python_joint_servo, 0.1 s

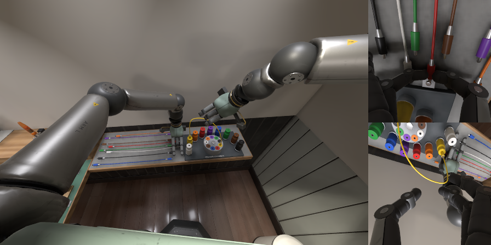R joints 132 40 -119 124 -48 3 47, 536 -81 1150, 41 34 -85, -64 77 0, 29, tips 0 -24 144, 23 41 146, 0 23 147, -23 42 147. L joints 91 8 -123 65 -62 20 -20, 589 87 853, -10 -1 -99, 98 17 -10, 5, tips 0 13 128, 23 -94 136, 0 -9 130, -23 -95 136. Torso joints 786. Base. Camera 136 6 1513, 69 6 -72, 8 -100 0
right.servo_j([2.305, 0.692, -2.083, 2.170, -0.840, 0.053, 0.821])
right.gripper.move(0.029)
right.move_thumb(0.000, -0.024, 0.144)
right.move_index(0.023, 0.041, 0.146)
right.move_middle(0.000, 0.023, 0.147)
right.move_ring(-0.023, 0.042, 0.147)
left.servo_j([1.596, 0.139, -2.155, 1.141, -1.079, 0.349, -0.351])
left.gripper.move(0.005)
left.move_thumb(0.000, 0.013, 0.128)
left.move_index(0.023, -0.094, 0.136)
left.move_middle(0.000, -0.009, 0.130)
left.move_ring(-0.023, -0.095, 0.136)
torso.move(0.786)
base.move(0.000, 0.000, 0.000)

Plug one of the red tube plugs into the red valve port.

right.servo_j([2.301, 0.683, -2.080, 2.167, -0.839, 0.050, 0.826])
right.move_index(0.023, 0.040, 0.147)
right.move_middle(0.000, 0.024, 0.147)
right.move_ring(-0.023, 0.041, 0.147)
left.servo_j([1.594, 0.140, -2.155, 1.144, -1.077, 0.343, -0.349])
left.gripper.move(0.000)
left.move_thumb(0.000, -0.003, 0.117)
left.move_index(0.023, -0.087, 0.140)
left.move_middle(0.000, 0.016, 0.110)
left.move_ring(-0.023, -0.089, 0.140)
